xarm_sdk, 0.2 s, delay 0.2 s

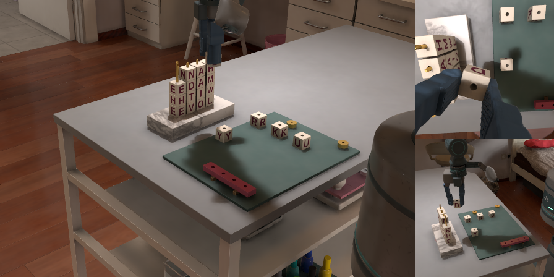R 648 37 199, 0 0 -100, -97 25 0, 29. Base. Camera -387 827 679, 70 -53 -47, -59 -81 2
arm.set_servo_cartesian([647.5, 36.7, 198.7, -179.8, -0.1, -104.8])
arm.set_gripper_position(277)
base.move(0.0, 0.0, 0.0)

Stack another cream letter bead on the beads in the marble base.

arm.set_servo_cartesian([699.9, 88.0, 216.8, -179.9, 0.0, -84.8])
arm.set_gripper_position(231)
base.move(-0.1, 0.0, 0.0)
